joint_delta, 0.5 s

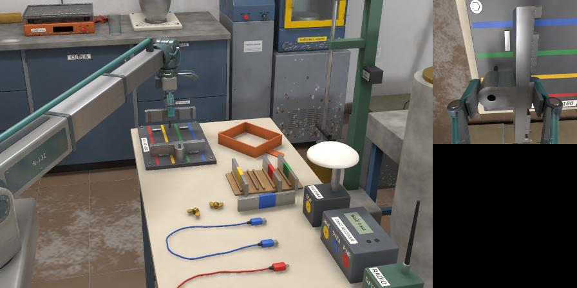R joints -59 93 267 249 -1 -94 58, 557 826 88, 0 -3 -100, 0 -100 3, 64. Torso joints 624. Base. Camera 341 -971 804, 19 88 -43, 98 -21 0

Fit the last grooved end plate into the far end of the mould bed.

R501491499499503513499490 B500500500
